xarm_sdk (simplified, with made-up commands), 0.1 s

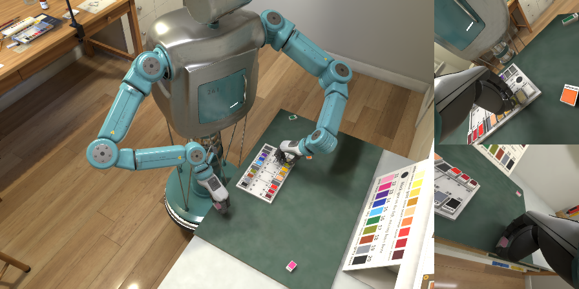R 412 -187 29, -1 0 -100, 99 15 -1, 26, tips 15 27 124, 21 68 125, 4 68 125. L 395 134 44, 0 0 -100, 90 43 0, 9, tips 16 -35 123, 21 -58 124, 4 -60 125. Base. Camera 964 -546 1102, -56 35 -75, 53 85 1
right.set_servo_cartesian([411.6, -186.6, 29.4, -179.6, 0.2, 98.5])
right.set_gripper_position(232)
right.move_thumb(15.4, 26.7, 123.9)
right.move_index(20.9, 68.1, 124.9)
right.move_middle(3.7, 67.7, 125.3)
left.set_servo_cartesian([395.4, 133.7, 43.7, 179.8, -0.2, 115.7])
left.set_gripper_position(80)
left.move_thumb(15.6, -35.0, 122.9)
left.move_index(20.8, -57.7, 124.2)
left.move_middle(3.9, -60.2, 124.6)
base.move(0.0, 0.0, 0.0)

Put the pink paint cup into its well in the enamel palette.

right.set_servo_cartesian([411.6, -186.6, 38.4, -179.6, 0.2, 98.6])
right.set_gripper_position(105)
right.move_thumb(15.4, 37.7, 120.9)
right.move_index(20.9, 61.1, 122.9)
right.move_middle(4.7, 62.7, 123.4)
left.set_servo_cartesian([395.4, 133.7, 32.7, 179.8, -0.2, 115.7])
left.set_gripper_position(106)
left.move_thumb(14.6, -32.0, 123.9)
left.move_index(20.8, -61.7, 125.2)
left.move_middle(3.9, -62.2, 124.6)
base.move(0.1, -0.1, 0.0)
